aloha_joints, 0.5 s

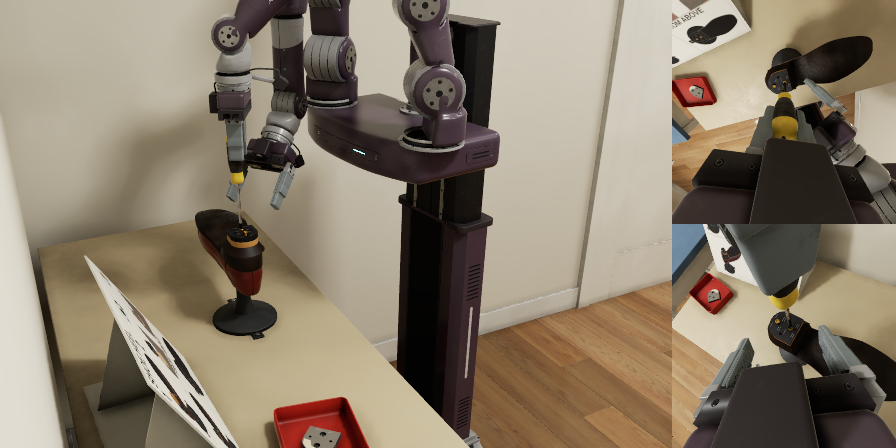R joints -32 0 61 118 0 -44 0, 358 -5 275, 59 37 -72, 52 -85 0, 94. L joints -29 12 25 96 0 48 -5, 393 8 384, 0 0 -100, -56 -83 0, 29. Torso joints 839. Base. Camera 919 1213 795, -48 -78 -40, -85 53 -1
[-0.498, 0.204, 0.432, 1.673, -0.001, 0.829, -0.093, 0.30, -0.555, 0.006, 1.072, 2.056, 0.002, -0.767, 0.001, 1.00, 0.839, 0.000, 0.000, 0.000]

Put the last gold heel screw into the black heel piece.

[-0.494, 0.220, 0.429, 1.662, -0.009, 0.830, -1.290, 0.00, -0.554, 0.006, 1.071, 2.056, 0.001, -0.765, 0.001, 1.00, 0.839, 0.000, 0.000, 0.000]
